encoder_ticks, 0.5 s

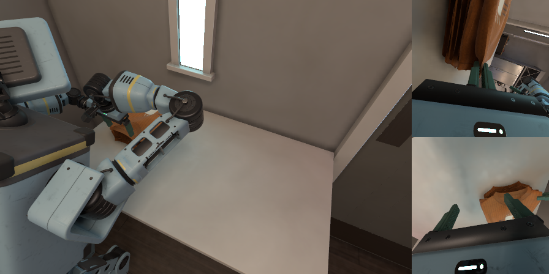R joints 132 25 -88 123 -81 91 -76, 375 -63 275, 16 -2 -99, 10 100 0, 102. L joints 77 47 -63 75 136 -61 2, 566 194 104, 8 -92 -38, 3 -37 93, 7. Torso joints 426. Base. Camera -114 -595 887, 67 23 -70, 38 -92 5
3553,2337,1045,3452,1131,3087,1179,102,2921,2588,1330,2899,3600,1359,2075,7,426,0,0,2048

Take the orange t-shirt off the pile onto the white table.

3552,2342,1023,3453,1137,3073,1394,97,2940,2630,1295,2973,3578,1396,2120,8,427,0,0,2048
